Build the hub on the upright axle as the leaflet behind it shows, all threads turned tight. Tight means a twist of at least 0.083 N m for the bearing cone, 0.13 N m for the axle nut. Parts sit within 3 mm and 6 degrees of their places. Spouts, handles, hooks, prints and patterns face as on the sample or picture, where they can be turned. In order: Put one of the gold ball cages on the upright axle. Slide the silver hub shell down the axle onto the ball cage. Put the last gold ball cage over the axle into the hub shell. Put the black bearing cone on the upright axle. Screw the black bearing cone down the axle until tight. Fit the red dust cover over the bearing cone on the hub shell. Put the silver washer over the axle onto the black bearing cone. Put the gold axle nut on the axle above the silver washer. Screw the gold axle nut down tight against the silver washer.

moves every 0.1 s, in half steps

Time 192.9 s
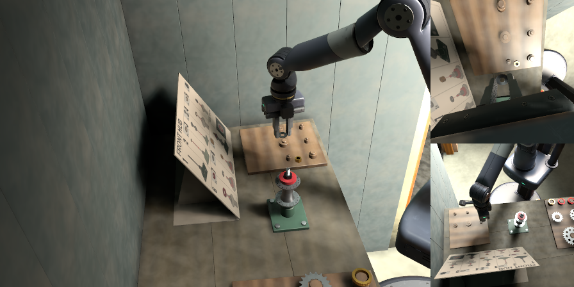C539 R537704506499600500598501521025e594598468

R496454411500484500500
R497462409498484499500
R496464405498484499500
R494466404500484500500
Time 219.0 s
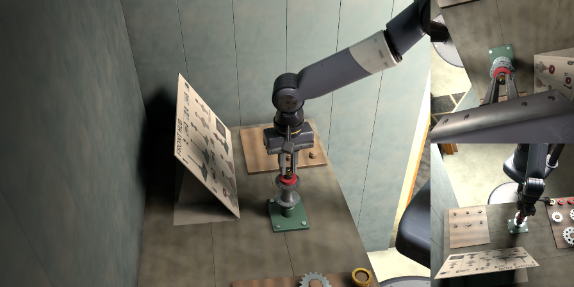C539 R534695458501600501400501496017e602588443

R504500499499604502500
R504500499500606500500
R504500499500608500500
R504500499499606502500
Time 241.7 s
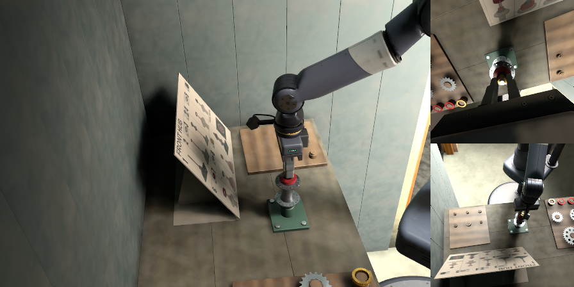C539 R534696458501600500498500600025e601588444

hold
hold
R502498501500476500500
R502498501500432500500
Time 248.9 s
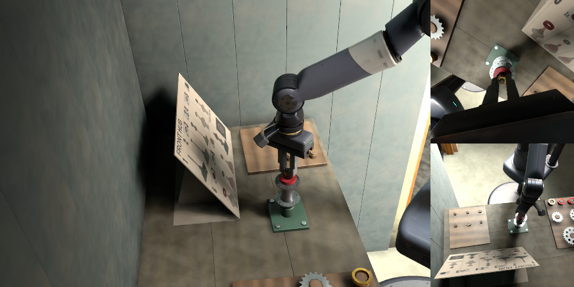C539 R534696458501600500426501568019e601588444

R503498499500584500500
R502498501500588500500
R504500501499586502500
R502500501499578502500
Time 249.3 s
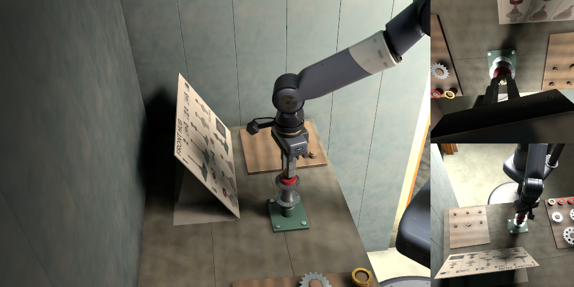C539 R534696458501600500480500598019e602588444

R502498501500550500500
hold
R502498501500502500504
hold
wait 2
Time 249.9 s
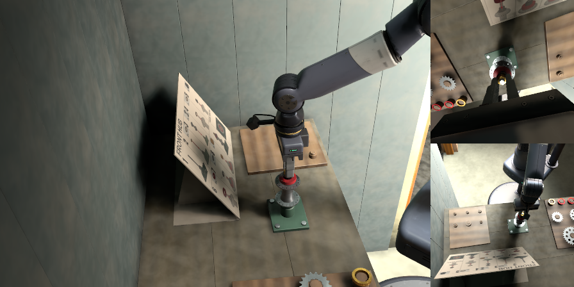C539 R534696457501600500496500600018e602588444

hold
R501498503500498500510
R501498503500498500508
R502500501
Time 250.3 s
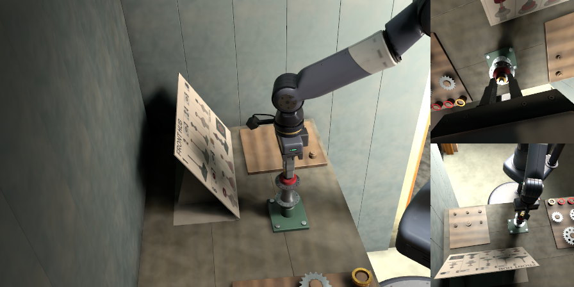C539 R534696458501600500495500600026e601588444

hold
R502500501500478500500
R502498501500442500500
R502498501500418500500
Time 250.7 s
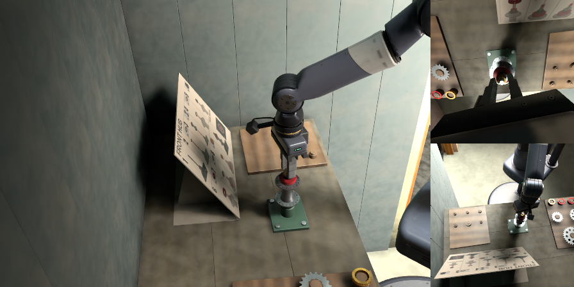C539 R534696458501600500467500594026e601588444

R502498501500408500500
R502500501500408500500
R502500501500408500500
R502500501500408500500
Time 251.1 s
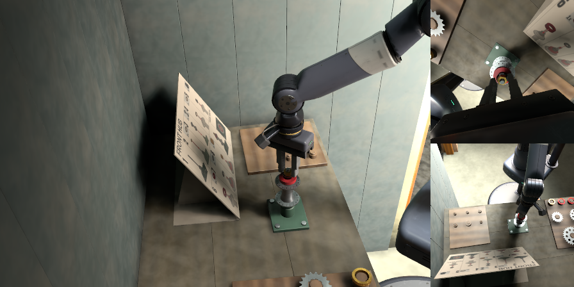C539 R534696458501600501414501551026e601588444

R502498501500408500500
R502498501500408500500
R502498501500408500500
R502500501500410500500
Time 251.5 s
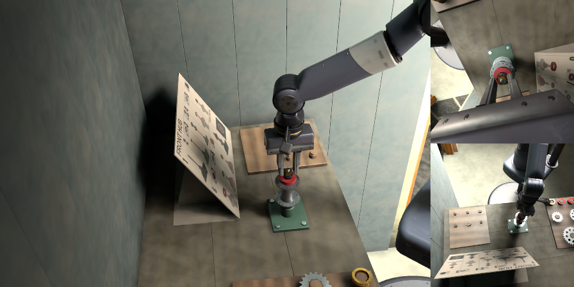C539 R534696458500600501401500483026e602588443

R502500501500408500500
R502500501500430500500
R504498501500466500500
hold
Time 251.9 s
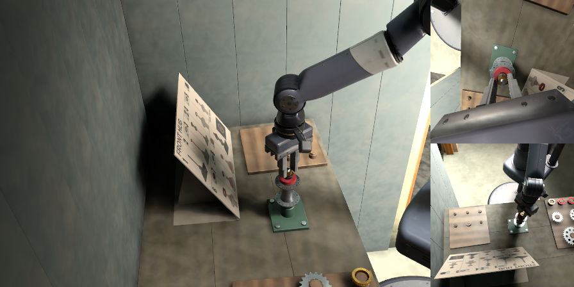C539 R534696458500600501416500446026e602588443

hold
R502500501500500500486
hold
hold
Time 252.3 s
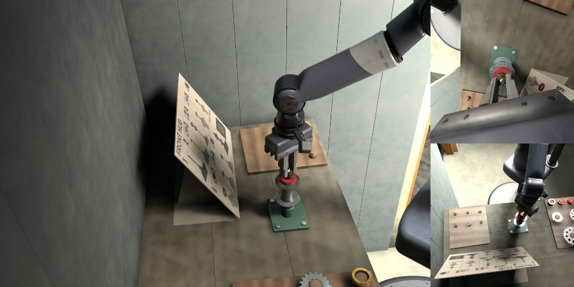C539 R534696457500600501416500446018e602588443

hold
hold
R504498501500500500493
R504498501500500500504
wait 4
R503498503500542500500
R503500503500584500500
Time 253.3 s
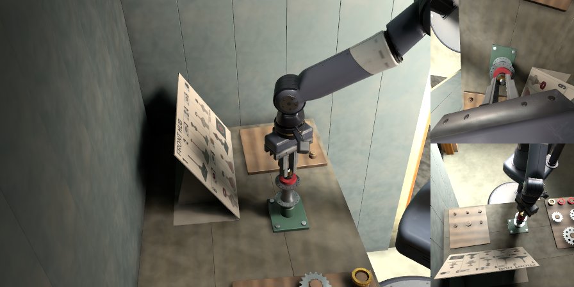C539 R534696458500600501410500457018e602588443

R504500501500598500500
R504500501498602499500
R504500501498604499490
R504500501500596500490
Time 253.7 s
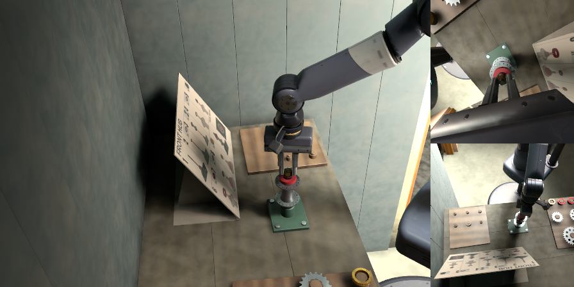C539 R534696458501600500404501528020e601588444

R504500501500562500500
hold
R504498501500502500500
hold
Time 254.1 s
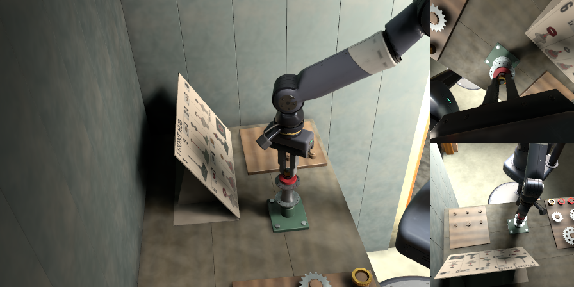C539 R534696458501600500416501554017e601588444

R504498501500498500504
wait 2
R502498501500534500500
R503498499500570500500
R503498499500584500500
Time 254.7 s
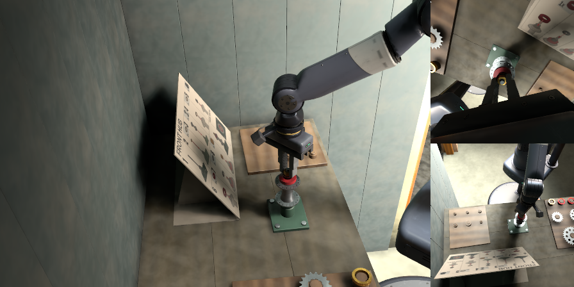C539 R534696458501600500437501577019e601588444

R502498501500588500500
R504498501500588500490
R502498501499584502500
R502500501499550502500
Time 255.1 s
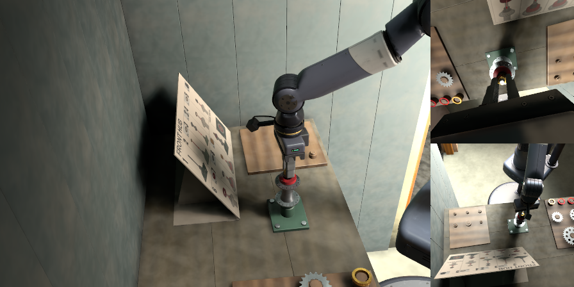C539 R534696457501600499493501600018e601588444

R502498501500518500500
R502500501500502500504
hold
hold
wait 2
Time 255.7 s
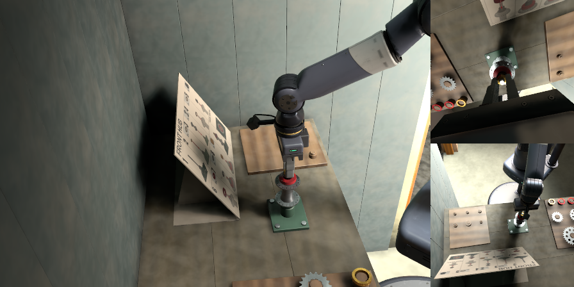C539 R534696457501600499497501600018e602588444

R501500503500498500510
R501500503500498500507
R502498501
hold
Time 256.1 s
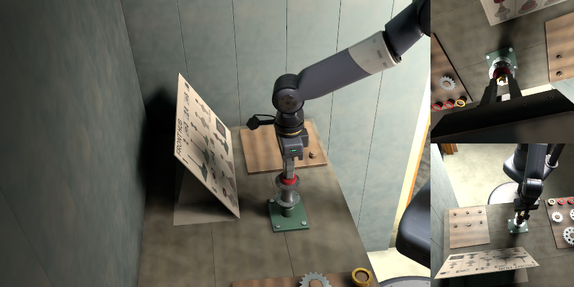C539 R534696458501600499496501600025e601588444

R502498501500478500500
R502498501500442500500
R502498501500416500500
R502498501500410500500
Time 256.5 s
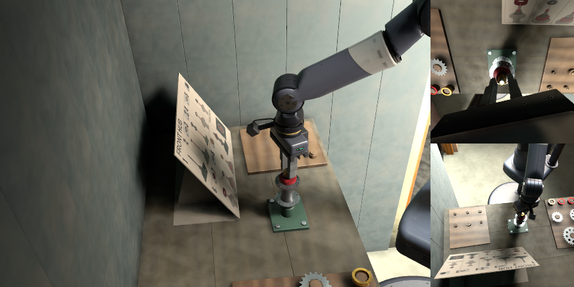C539 R534696458501600500459501591025e601588444

R502498501500410500500
R502498501500408500500
R502500501500408500500
R502500501500408500500
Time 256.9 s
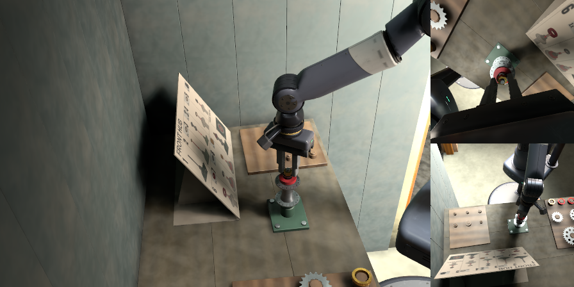C539 R534696458501600500410501544025e601588444

R502498501500408500500
R502498501500410500500
R502498501500408500500
R502498501500406500500
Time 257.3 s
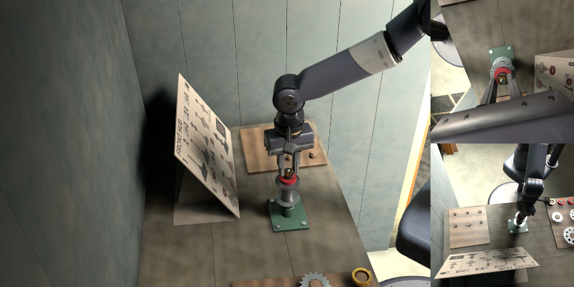C539 R534696458500600501403501476025e602588444

R502498501500430500500
R502500501500468500500
hold
hold
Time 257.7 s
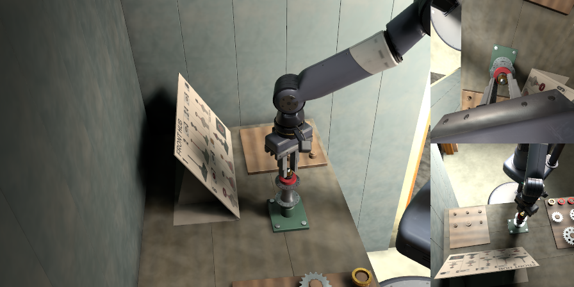C539 R534696458500600501416500446025e602588444

R502498501500500500487
hold
hold
hold
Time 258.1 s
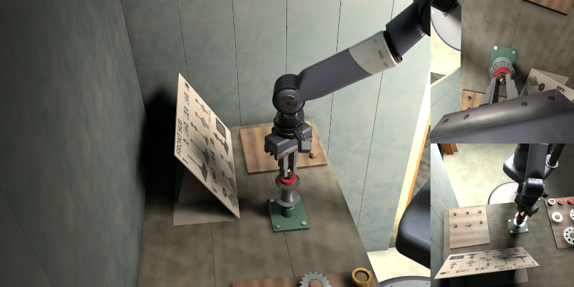C539 R534696458500600501416500446018e602588443

hold
R504500501500500500493
R504500501500500500504
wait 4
R504500501500540500500
R504500501500584500500
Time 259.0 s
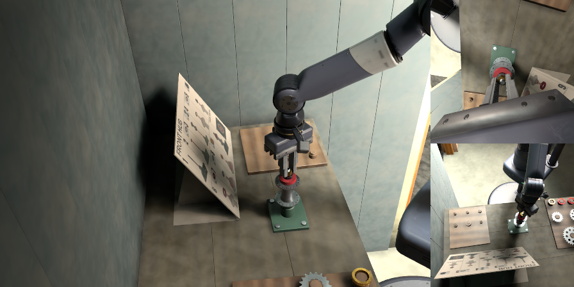C539 R534696457500600501410500456018e602588443

R503500503500600500500
R503500503500602500500
R504500501500604500490
R504500501500596500490
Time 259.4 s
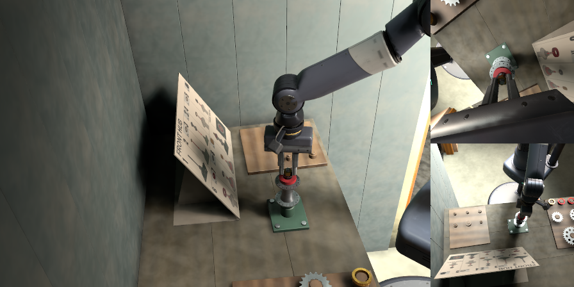C539 R534696458501600501404500529020e601588444

R504500501500560500500
R504498501500520500500
hold
hold
R503498499500500500504
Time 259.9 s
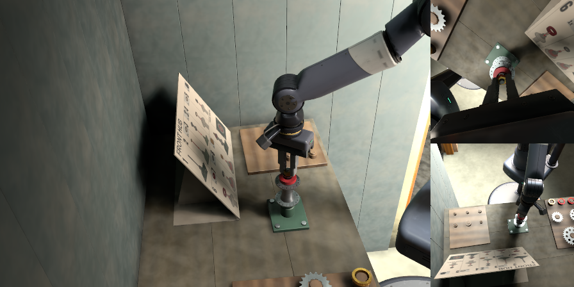C539 R534696458501600501416500554017e601588444

hold
hold
R503498499500532500500
R503498499500568500500
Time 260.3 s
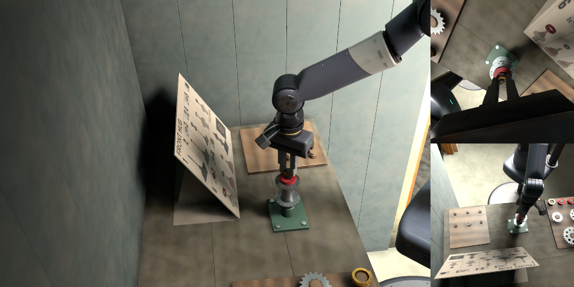C539 R534696458501600501421500562018e601588444

R504498501499584502500
R504500501499588502500
R502500501498588499490
R502498501498580499500
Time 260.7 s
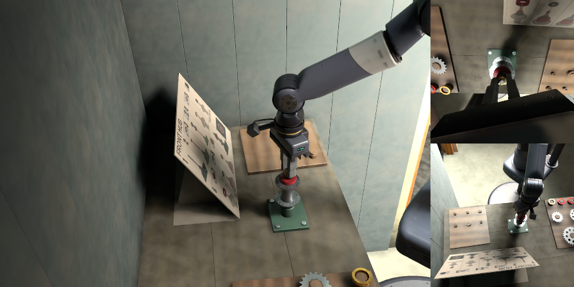C539 R534696458501600500472501596020e601588444

R502498501500550500500
R502498501502518501500
R499498502500502500504
hold
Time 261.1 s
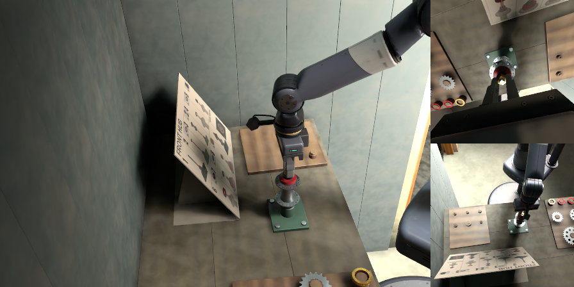C539 R534696457501600499495501600018e601588444

hold
hold
R499498502499498502510
R499498502499498502507
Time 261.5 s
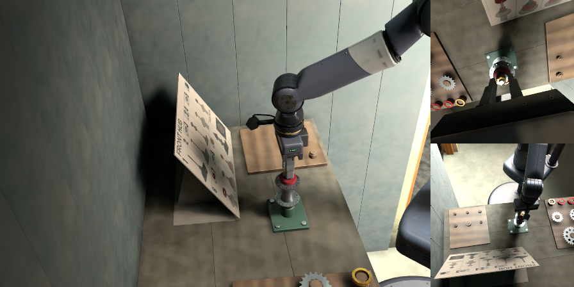C539 R534696458501600499495501600028e601588444

hold
hold
R504500499500476500500
R504500499500434500500
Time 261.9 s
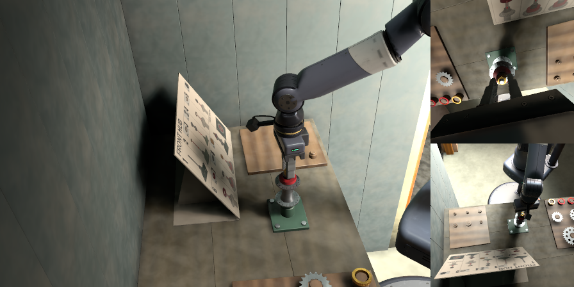C539 R534696458501600499480501598025e601588444

R502498501500406500500
R502498501500398500500
R502500501500398500500
R502500501500398500500
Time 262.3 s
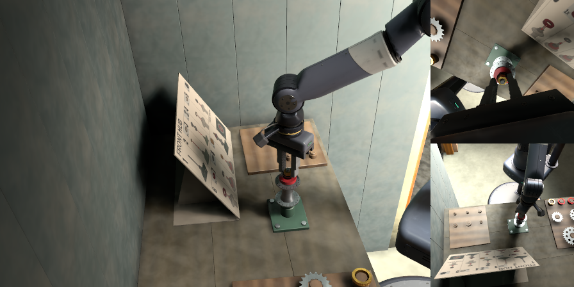C539 R534696458501600500417501556025e601588444

R502498501500396500500
R502498501500398500500
R502498501500398500500
R502500501500398500500
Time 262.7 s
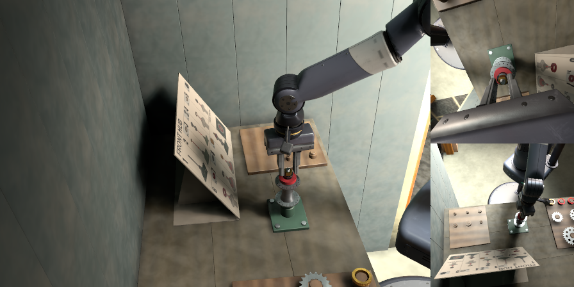C539 R534696458501600501402501481025e602588444

R501500503500422500500
R501498503500464500500
R502498501500490500500
hold
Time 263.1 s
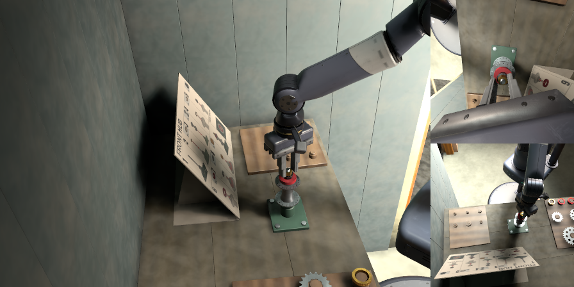C539 R534696458501600501410501456025e602588444

R502500501500500500487
hold
R502498501
hold
hold
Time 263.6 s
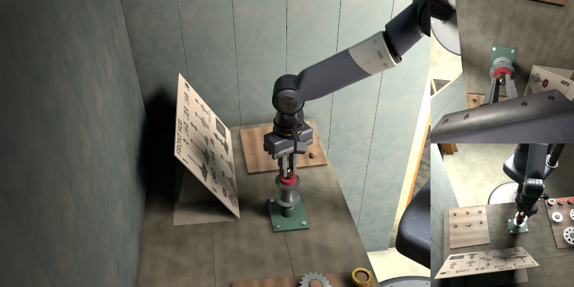C539 R534696458500600501410501456017e601588444

R504498501500502500494
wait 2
R504498501500542500500
R504498501500584500500
R504498501500602500500
